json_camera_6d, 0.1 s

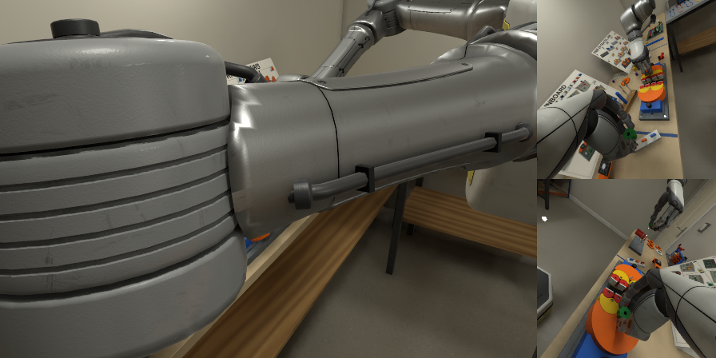R 12 15 973, 2 89 46, -58 38 -72, 16, tips 16 34 134, 26 65 135, 7 66 135, -11 45 62. L -139 55 667, 0 89 45, 6 45 -89, 16, tips 16 -34 134, 26 -66 135, 6 -66 135, -11 -47 60. Base. Camera 533, 0 -89 -45
{"right": {"position": [0.012, 0.015, 0.973], "rotation": [0.813, 0.257, -0.522, -0.581, 0.385, -0.717], "gripper": 0.016, "thumb": [0.016, 0.034, 0.134], "index": [0.026, 0.065, 0.135], "middle": [0.007, 0.066, 0.135], "ring": [-0.011, 0.045, 0.062]}, "left": {"position": [-0.139, 0.055, 0.667], "rotation": [0.998, -0.030, 0.055, 0.063, 0.452, -0.890], "gripper": 0.016, "thumb": [0.016, -0.034, 0.134], "index": [0.026, -0.066, 0.135], "middle": [0.006, -0.066, 0.135], "ring": [-0.011, -0.047, 0.060]}, "base": [0.000, 0.000, 0.000]}

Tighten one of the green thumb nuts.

{"right": {"position": [0.014, 0.017, 0.973], "rotation": [0.615, 0.350, -0.707, -0.789, 0.286, -0.544], "gripper": 0.001, "thumb": [0.017, 0.049, 0.130], "index": [0.025, 0.058, 0.133], "middle": [0.007, 0.058, 0.132], "ring": [-0.011, 0.045, 0.061]}, "left": {"position": [-0.140, 0.055, 0.668], "rotation": [0.998, -0.030, 0.055, 0.063, 0.450, -0.891], "gripper": 0.001, "thumb": [0.012, -0.049, 0.129], "index": [0.024, -0.057, 0.132], "middle": [0.006, -0.058, 0.133], "ring": [-0.012, -0.046, 0.060]}, "base": [0.000, 0.000, 0.000]}
